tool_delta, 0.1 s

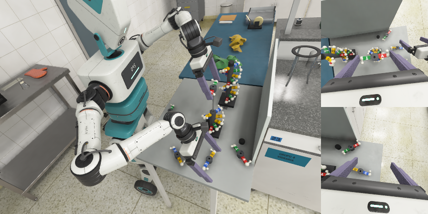R 81 668 338, 47 85 -24, -45 0 -89, 128. L 135 489 592, 29 95 -14, -44 0 -90, 116. Base. Camera 780, -14 68 72, 98 20 0

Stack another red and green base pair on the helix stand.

R500500500 L493500520500500500491 B500500500
